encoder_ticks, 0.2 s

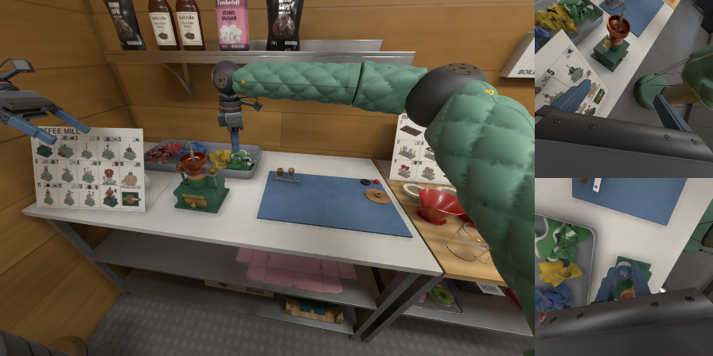R joints 107 3 -91 88 -73 90 -37, 683 260 217, 0 -1 -100, -85 -52 1, 26. L joints 91 105 -67 109 138 -92 -47, 471 635 311, 19 -67 -72, -89 -42 16, 110. Torso joints 481. Camera 145 26 487, 80 18 -58, 22 -98 0
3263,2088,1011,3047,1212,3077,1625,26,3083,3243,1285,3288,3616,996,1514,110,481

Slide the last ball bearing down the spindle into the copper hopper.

3281,2045,1033,3007,1229,3101,1532,16,3083,3243,1285,3288,3616,996,1514,110,481
